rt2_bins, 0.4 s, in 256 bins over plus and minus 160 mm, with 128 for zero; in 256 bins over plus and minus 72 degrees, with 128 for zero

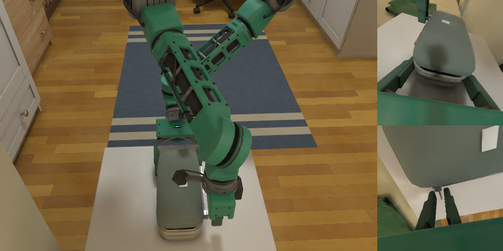R 524 -22 36, 0 0 -100, -100 0 0, 18. L 370 -102 22, 89 0 -45, 0 -100 0, 99. Base. Camera 914 -100 684, -73 3 -68, 4 100 0

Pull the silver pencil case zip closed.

0 127 128 129 128 128 128 204 128 128 128 128 128 128 0 128 128 128
